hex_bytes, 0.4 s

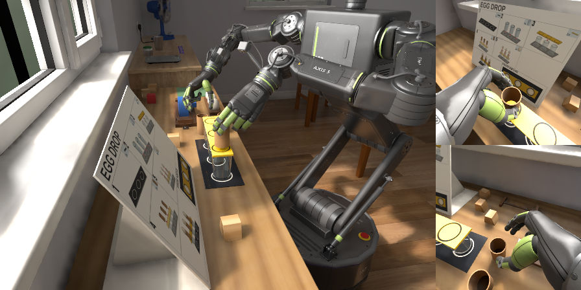R -66 386 1040, 12 84 -53, -97 0 -23, 57, tips 15 11 124, 24 83 125, 6 83 126, -10 40 66, -21 39 60. L 11 321 721, -51 83 23, 41 0 91, 37, tips 15 -19 124, 24 -71 126, 6 -71 126, -10 -41 61, -22 -40 55. Base. Camera 482, 0 46 89, 100 1 0

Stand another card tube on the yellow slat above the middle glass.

7CC7FE9DC8008008006598008008008008008008008008008008008008008008007CA7F086680B81D809C61800800800800800800800800800800800800800800800800800800
